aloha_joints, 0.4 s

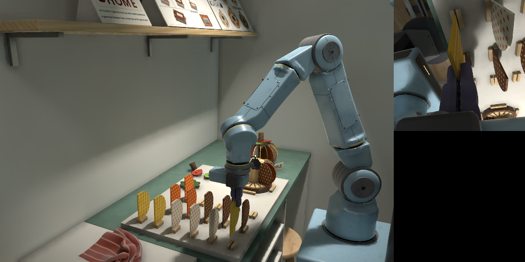R joints -23 16 25 121 -24 53 -48, 344 275 149, 0 -1 -100, 100 -2 0, 2. Torso joints 453. Base. Camera 47 1084 581, 45 -86 -26, -89 -46 0
[-0.398, 0.286, 0.442, 2.106, -0.416, 0.920, -0.846, 0.03, 0.453, 0.000, 0.000, 0.000]

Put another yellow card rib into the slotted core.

[-0.291, 0.076, 0.369, 2.079, -0.353, 1.167, -0.757, 0.00, 0.453, 0.000, 0.000, 0.000]
